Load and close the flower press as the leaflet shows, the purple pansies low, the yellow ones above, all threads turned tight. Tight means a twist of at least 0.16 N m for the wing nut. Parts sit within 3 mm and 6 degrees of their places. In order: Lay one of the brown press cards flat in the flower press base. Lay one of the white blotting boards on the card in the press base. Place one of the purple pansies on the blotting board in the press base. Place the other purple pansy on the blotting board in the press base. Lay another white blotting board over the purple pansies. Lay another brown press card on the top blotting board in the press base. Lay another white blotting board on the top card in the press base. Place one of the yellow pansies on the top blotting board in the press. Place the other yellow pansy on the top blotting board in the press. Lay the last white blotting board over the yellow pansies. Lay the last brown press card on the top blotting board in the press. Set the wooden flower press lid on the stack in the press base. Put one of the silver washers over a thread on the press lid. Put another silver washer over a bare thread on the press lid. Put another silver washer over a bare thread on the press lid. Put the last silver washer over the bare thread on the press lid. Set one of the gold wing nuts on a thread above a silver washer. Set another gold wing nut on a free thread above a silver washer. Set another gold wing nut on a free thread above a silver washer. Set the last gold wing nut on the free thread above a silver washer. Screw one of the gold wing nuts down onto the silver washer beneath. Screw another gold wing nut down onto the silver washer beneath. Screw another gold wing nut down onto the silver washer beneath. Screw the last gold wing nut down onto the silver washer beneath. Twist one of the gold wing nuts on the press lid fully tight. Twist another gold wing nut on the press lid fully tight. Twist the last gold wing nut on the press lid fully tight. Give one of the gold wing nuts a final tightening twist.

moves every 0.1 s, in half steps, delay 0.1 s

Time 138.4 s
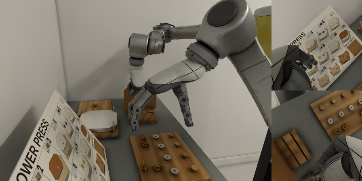C519 R498569448466575556536566434002t516537634i517564636m507547580r489543571e542505511 L517550339500600500600500504104t509510633i525388635m506387635r489387631e573555278

R508474522484520469500
R508474524484520469500
R508476524484518471500
R510478523484518471500
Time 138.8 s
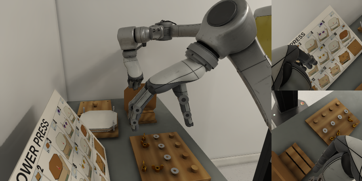C519 R501564452492587549539548422002t516537634i517564636m507547580r489543571e544503515 L517550339500600500600500504104t509510633i525388635m506387635r489387631e573555278

R510478523484520471500
R510478523484520471500
R510480523484520471500
R510482525486520469500e504498506
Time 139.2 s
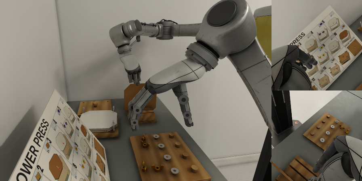C519 R504560456517591538535530411002t516537634i517564636m507547580r489543571e546502518 L517550339500600500600500504104t509510633i525388635m506387635r489387631e573555278

R510482525486518469500
R512484525484518471500
R514488527484520471500
R514492529486518473500
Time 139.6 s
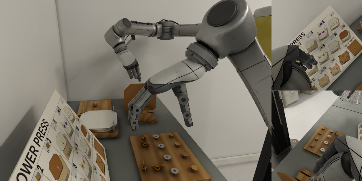C519 R507557461541588523527512405002t516537634i517564636m507547580r489543571e548503520 L517550339500600500600500504104t509510633i525388635m506387635r489387631e573555278

R512494527486516475500
R509496519488514479500
R509496513493510484500
R507498508497504492500
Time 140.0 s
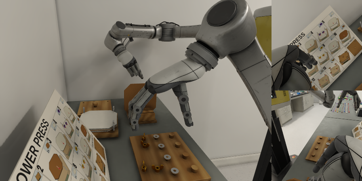C519 R509556465556582511518500402002t516537634i517564636m507547580r489543571e550505522 L517550339500600500600500504104t509510633i525388635m506387635r489387631e573555278

hold
hold
R502498498500500500500
hold
R502506500
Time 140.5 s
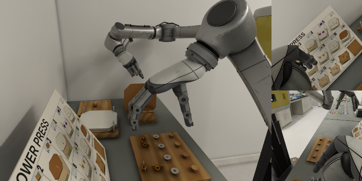C519 R509556466557582510518500402002t516537634i517564636m507547580r489543571e550505522 L517550339500600500600500504104t509510633i525388635m506387635r489387631e573555278

R502520500
R500534500
R500544500500502500500
R500544500
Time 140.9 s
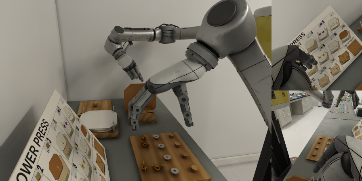C519 R509563466557582510517500402002t516537634i517564636m507547580r489543571e550509521 L517550339500600500600500504104t509510633i525388635m506387635r489387631e573555278

R502534500e493516490
R504522500e493506492
R504508500
hold
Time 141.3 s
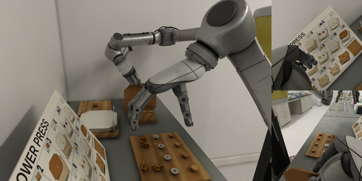C519 R509568466557582510517500401002t516537634i517564636m507547580r489543571e550511521 L517550339500600500600500504104t509510633i525388635m506387635r489387631e573555278

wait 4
R502498498
R502498496
hold
hold
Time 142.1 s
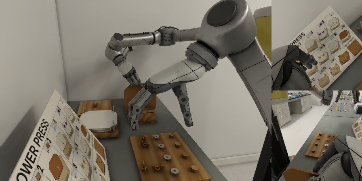C519 R509568466557582510517500401002t516537634i517564636m507547580r489543571e550511521 L517550339500600500600500504104t509510633i525388635m506387635r489387631e572555278

hold
Rt500503500i500496500
Rt501504500i501494500
Rt501504500i501494500
Rt501504500i501494499
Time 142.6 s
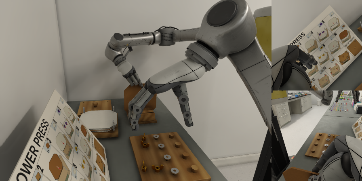C519 R509568466557582510517500401000t517540634i518559636m507547580r489543571e550511521 L517550339500600500600500504104t509510633i525388635m506387635r489387631e572555278

Rt501504500
Rt500504498i501495498
Rt501511495i502488495m500500497r500500498
Rt502518493i504481492r500500497
R504490500t502519493i503481492m500500496r500500497
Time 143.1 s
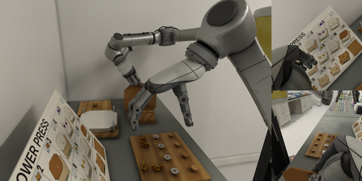C519 R509568466557582510517500401000t517542634i518557635m507547578r489543570e550511521 L517550339500600500600500504104t509510633i525388635m506387635r489387631e572555278

R504472500t502519493m500500497r500500497
R504448500t502518493m500500497r500500497
R508426499t502518493m500500497r500500497
R520410503t502518493m500500497r500501497
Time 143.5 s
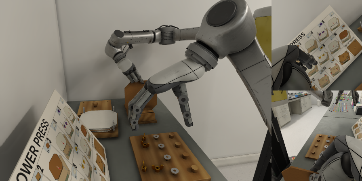C519 R509561466557582510517500401000t517542634i522557636m507547574r489543566e551506522 L517550339500600500600500504104t509510633i525388635m506387635r489387631e572555278

R536402505
R549396509500498500500t503517493i499481491m500500497r500501497e530444528
R555396508e532442528
R544404499504494504500m500501497r500501498e521446515
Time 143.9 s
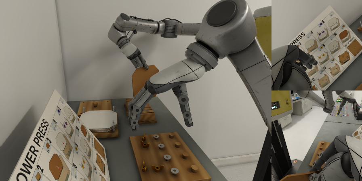C519 R517541467556582510518500402000t517542634i519557635m507547571r489545562e558495529 L517550339500600500600500504104t509510633i525388635m506387635r489387631e573555278

R527418488511486511500i503482492r500502499
R502448476515478517500
R480482467516474521500
R467510462516474523500i496481491m500501499
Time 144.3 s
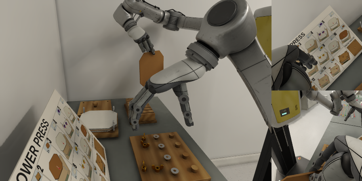C519 R520527465546586523529510405000t517543633i527555635m507548568r489547560e555488526 L517550339500600500600500504104t509510633i525388635m506387635r489387631e573555278

R463524464518474523500
R466528466518474525500t505517494
R468530468518472525500t505518493i503482492
R470534470518472525500t505519493e465500456
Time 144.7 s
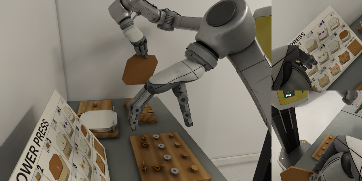C519 R511532458525588541543528414000t517542634i518556635m507549567r489547560e546490517 L516550339500600500600500504104t509510633i525388635m506387635r489387631e572555278

R470536470518474525500t505519493e469484456
R470538472518474525500t505519493e471488458
R472540472516472525500t505519493e471508460
R474540474516472525500t505519493
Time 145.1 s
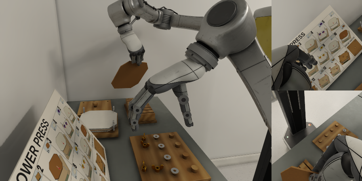C519 R503540453501584555552546428000t517542634i518556635m507549567r489547560e540488508 L517550339500600500600500504104t509510633i525388635m506387635r489387631e573555278

R474542474516472525500t505519492
R472544476518472525500t505519492
R474546476518474525500t505518492
R476546476516474525500t505518493
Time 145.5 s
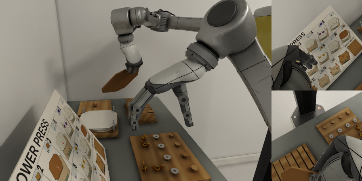C519 R495549448476574563555564446000t517542634i518557635m507549567r489547560e535493501 L517550339500600500600500504104t509510633i525388635m506387635r489387631e573555278

R476546478516472525500t505518493
R476548480516472525500t505518493
R477552482518472525500t505518493
R479554481518472525500t505518493
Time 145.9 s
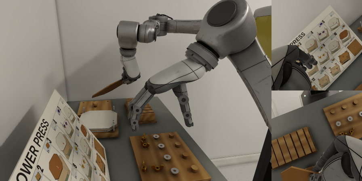C519 R488558443452560564551579465000t517542633i518557635m507549567r489547560e532499495 L517550339500600500600500504104t509510633i525388635m506387635r489387631e573555278

R481554483516472525500t505518493
R481552485516472525500t505518493
R481554487518472525500t505518493
R483554487516474523500t505518493
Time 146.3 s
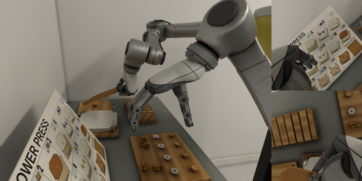C519 R482569439430541559541590486000t517542633i518557635m507549567r489547560e530506489 L517550339500600500600500504104t509510633i525388635m506387635r489387631e573555278

R483550489514476521500t505518493
R487540493511482517500t505518493
R492528497509486511500t505518493
R496516496505492508500t505518493
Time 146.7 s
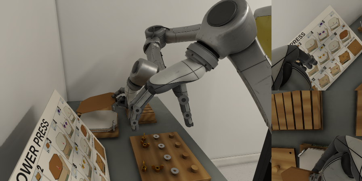C519 R478578436418525551530595500000t517542633i518557635m507549567r489547560e529512486 L517550339500600500600500504104t509510633i525388635m506387635r489387631e573555278

R500506500502496504500t505518493
Rt505518493
Rt505518493
Rt505518493
